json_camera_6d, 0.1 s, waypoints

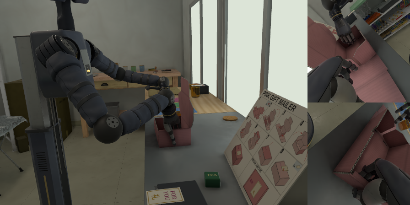R 90 179 1079, 28 96 -7, 0 8 100, 8, tips 15 39 123, 21 61 124, 4 63 125, -13 61 121, -28 63 109. L 67 76 1386, 7 100 6, -8 -5 100, 64, tips 15 8 124, 15 -100 126, 6 -44 74, -9 -40 66, -21 -39 60. Base. Camera 442, -6 -97 -22
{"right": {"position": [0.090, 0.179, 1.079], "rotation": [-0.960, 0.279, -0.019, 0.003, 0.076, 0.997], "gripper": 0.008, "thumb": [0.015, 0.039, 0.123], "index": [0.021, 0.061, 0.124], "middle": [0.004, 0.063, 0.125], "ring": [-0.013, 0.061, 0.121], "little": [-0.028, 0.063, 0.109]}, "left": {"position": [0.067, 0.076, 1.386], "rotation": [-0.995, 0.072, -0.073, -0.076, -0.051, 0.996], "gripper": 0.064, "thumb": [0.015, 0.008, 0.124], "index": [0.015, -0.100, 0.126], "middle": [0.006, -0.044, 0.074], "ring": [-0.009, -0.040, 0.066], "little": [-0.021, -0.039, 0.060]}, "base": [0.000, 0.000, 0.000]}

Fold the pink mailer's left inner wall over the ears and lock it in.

{"right": {"position": [0.091, 0.183, 1.081], "rotation": [-0.961, 0.277, -0.019, 0.008, 0.096, 0.995], "gripper": 0.005, "thumb": [0.016, 0.042, 0.122], "index": [0.021, 0.061, 0.124], "middle": [0.004, 0.062, 0.124], "ring": [-0.012, 0.059, 0.120], "little": [-0.028, 0.063, 0.109]}, "left": {"position": [0.068, 0.082, 1.398], "rotation": [-0.995, 0.072, -0.073, -0.077, -0.055, 0.995], "gripper": 0.055, "thumb": [0.015, 0.000, 0.124], "index": [0.015, -0.094, 0.126], "middle": [0.006, -0.043, 0.074], "ring": [-0.010, -0.040, 0.066], "little": [-0.021, -0.039, 0.060]}, "base": [0.000, 0.000, -0.001]}
